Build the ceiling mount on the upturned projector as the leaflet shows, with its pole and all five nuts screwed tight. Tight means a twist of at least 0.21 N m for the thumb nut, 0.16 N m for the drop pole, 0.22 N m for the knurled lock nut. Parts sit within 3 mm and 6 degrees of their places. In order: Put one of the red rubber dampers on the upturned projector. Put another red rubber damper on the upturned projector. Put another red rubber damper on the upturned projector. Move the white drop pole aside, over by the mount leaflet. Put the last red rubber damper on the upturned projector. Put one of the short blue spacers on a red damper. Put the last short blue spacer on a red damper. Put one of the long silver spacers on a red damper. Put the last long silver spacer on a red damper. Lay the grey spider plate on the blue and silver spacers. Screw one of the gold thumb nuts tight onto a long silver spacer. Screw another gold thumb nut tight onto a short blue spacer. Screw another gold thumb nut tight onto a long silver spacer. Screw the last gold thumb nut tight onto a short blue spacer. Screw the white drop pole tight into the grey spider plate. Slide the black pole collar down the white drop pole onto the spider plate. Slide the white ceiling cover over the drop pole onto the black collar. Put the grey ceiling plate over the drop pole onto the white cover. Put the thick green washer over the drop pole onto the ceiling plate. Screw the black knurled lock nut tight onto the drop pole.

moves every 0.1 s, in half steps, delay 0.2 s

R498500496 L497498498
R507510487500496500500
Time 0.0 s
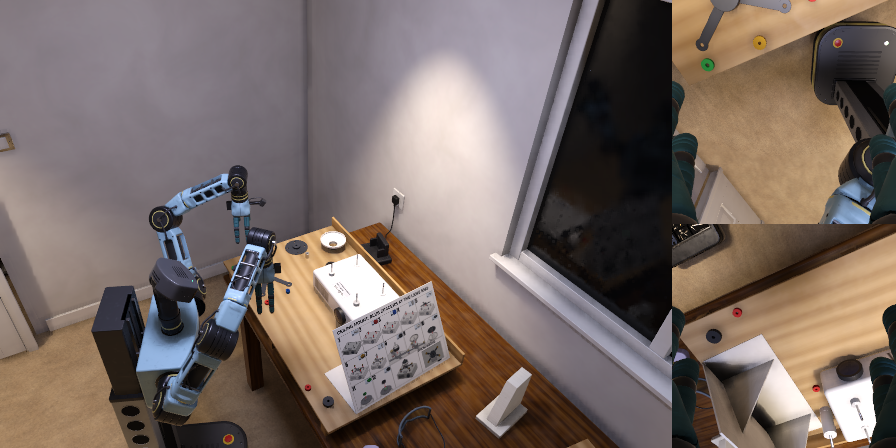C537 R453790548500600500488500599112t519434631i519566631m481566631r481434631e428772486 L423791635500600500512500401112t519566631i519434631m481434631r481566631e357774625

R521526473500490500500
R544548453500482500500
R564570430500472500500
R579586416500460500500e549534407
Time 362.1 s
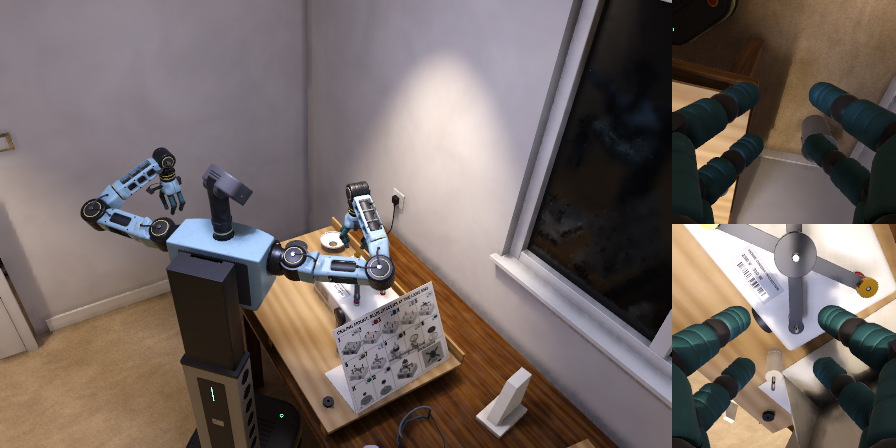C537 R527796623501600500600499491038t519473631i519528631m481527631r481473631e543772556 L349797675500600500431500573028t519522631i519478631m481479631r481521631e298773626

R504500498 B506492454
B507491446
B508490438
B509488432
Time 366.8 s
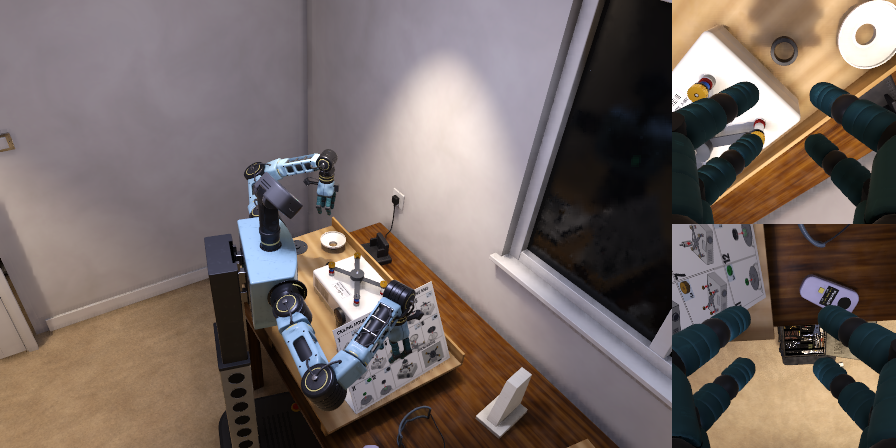C537 R549796500500600500546500411038t519473631i519528631m481527631r481473631e500772450 L499797678500600500525500597030t519523631i519477631m481477631r481522631e431773695

L575596528500466500500
L589614532500458500500
L594622536502450501500
L597624535502446501500
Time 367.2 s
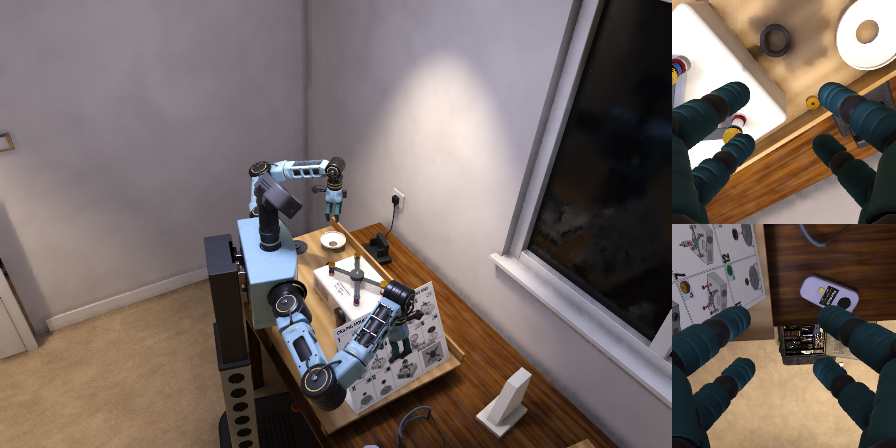C537 R549796500500600500546500411038t519473631i519528631m481527631r481473631e500772450 L509809681499600500512501599039t519527631i519472631m481473631r481527631e435772696

L597626535503444499500
L597626535501444498500e596510492
L596628537501444498500e600514487
L592626535501450498500
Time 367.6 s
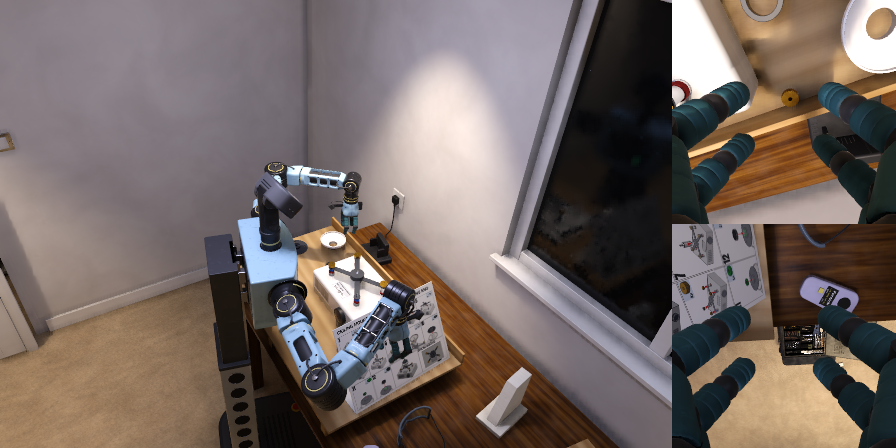C537 R549796500500600500546500411038t519473631i519528631m481527631r481473631e500772450 L525829687496600499482501598039t519527631i519472631m481473631r481527631e448772697

L584622532504456498500
L561608524504468498500
L534588513502478497500
L513556506
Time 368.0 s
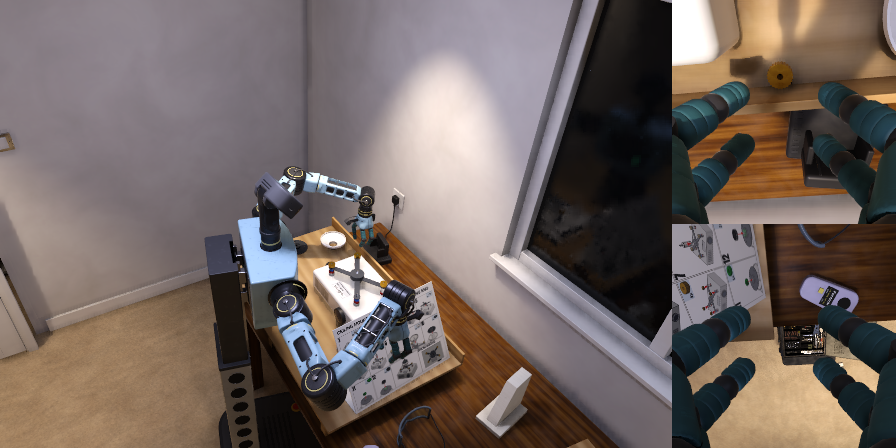C537 R549796500500600500546499411038t519473631i519528631m481527631r481473631e500772450 L540849692496600498456500590039t519527631i519472631m481473631r481527631e465776694

L503528502
L499510502
L500502500501498498500
hold
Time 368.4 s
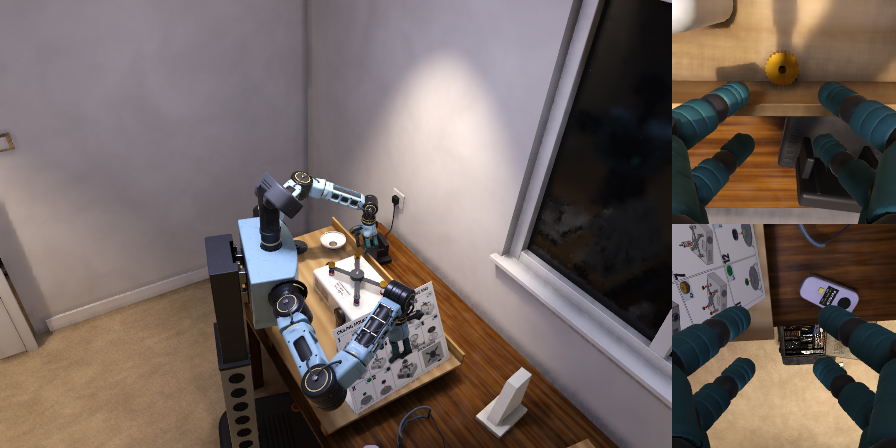C537 R549796500500600500546500411038t519473631i519528631m481527631r481473631e500772450 L543859693497600498450500587039t519527631i519472631m481473631r481527631e471780692

hold
hold
L498512499500500500500
L498524499499500502500
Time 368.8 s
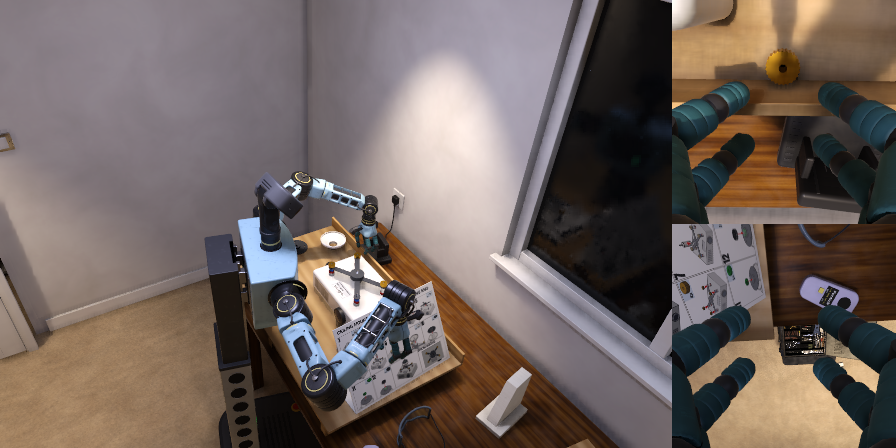C537 R549796500500600500546500411038t519473631i519528631m481527631r481473631e500772450 L543859693497600498450500586039t519527631i519472631m481473631r481527631e471780691

L500538500
L500542500499500502500
L498544499
L498544499
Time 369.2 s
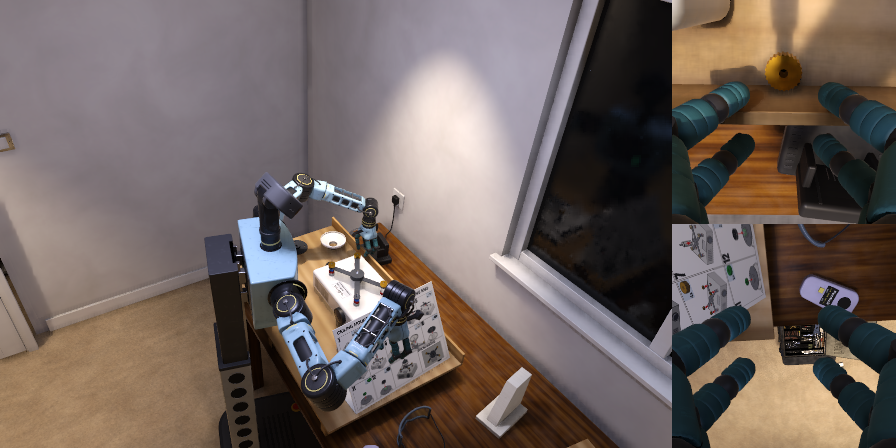C537 R549796500500600500546500411038t519473631i519528631m481527631r481473631e500772450 L543863693496600498450500586039t519527631i519472631m481473631r481527631e473781691

L498542499500500500500
L497538501
L498526499
hold
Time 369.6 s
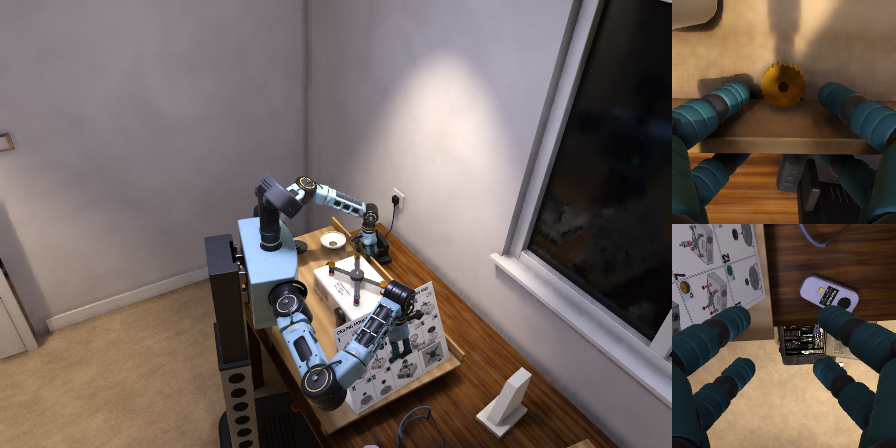C537 R549796500500600500546500411038t519473631i519528631m481527631r481473631e500772450 L543870693496600497450500586039t519527631i519472631m481473631r481527631e475784689

hold
hold
hold
Lt500489500i500511500m500511500r500489500
hold
